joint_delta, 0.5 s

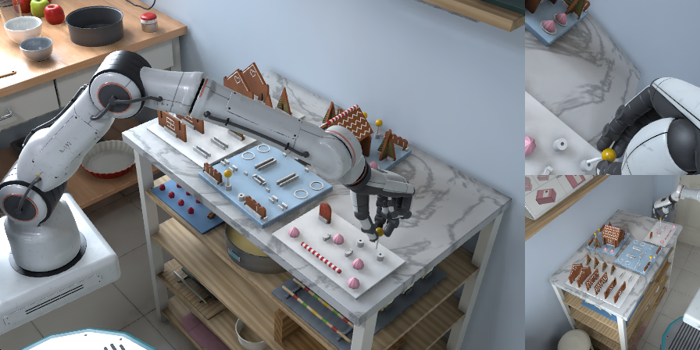R joints 43 34 78 22 44 -84, 659 -449 90, 3 -21 -98, 100 9 1, 11, tips 21 50 176, 34 80 178, 9 83 177, -14 58 84, -30 57 76. Torso joints 466. Base. Camera -168 -1126 1031, 48 64 -61, 81 -59 1

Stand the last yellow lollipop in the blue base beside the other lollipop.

R466352696562493392489t501508498i499495498m500496498r499503496l500502496
